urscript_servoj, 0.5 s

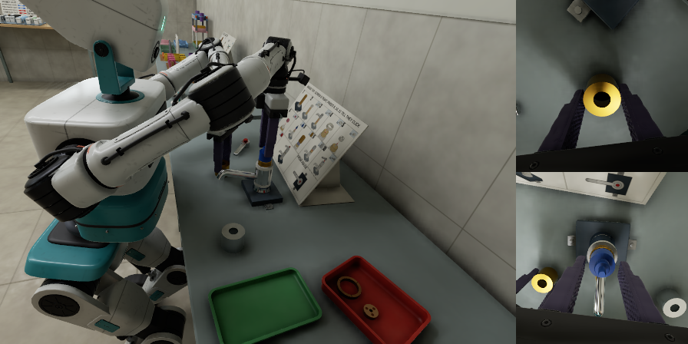R joints 123 -1 -97 70 124 -94 59, 427 61 164, 0 0 -100, 19 -98 0, 48. L joints 123 47 -108 135 111 -80 58, 299 164 35, 0 0 -100, -40 -92 0, 49. Torso joints 216. Base. Camera 329 -649 530, 10 84 -53, 99 -6 9
servoj([2.1491, -0.0209, -1.6967, 1.2197, 2.1602, -1.6484, 1.0384]) # right
rq_move(160) # right
servoj([2.1547, 0.8216, -1.8856, 2.3518, 1.9424, -1.3941, 1.0195]) # left
rq_move(158) # left
set_torso([0.216])
set_base([0.000, 0.000, 0.0000])

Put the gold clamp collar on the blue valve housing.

servoj([2.2613, 0.0808, -1.6659, 1.2484, 2.2399, -1.7486, 1.0658]) # right
rq_move(122) # right
servoj([2.2345, 0.7760, -1.8149, 2.2488, 2.0756, -1.4764, 0.8800]) # left
rq_move(179) # left
set_base([0.000, 0.000, -0.0005])
